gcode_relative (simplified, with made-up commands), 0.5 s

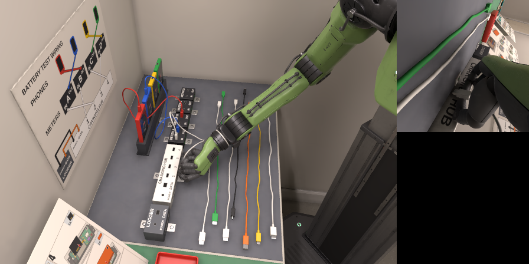R 436 -359 24, 70 -59 -39, 61 79 -9, 9, tips 18 30 107, 18 62 109, 6 44 64, -10 43 57. Base. Camera 703 194 824, -36 -59 -73, -85 52 0

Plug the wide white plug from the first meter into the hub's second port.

G91 G1 X-1.9 Y1.7 Z4.9 A0.3 B0.5 C0.0 S8.9
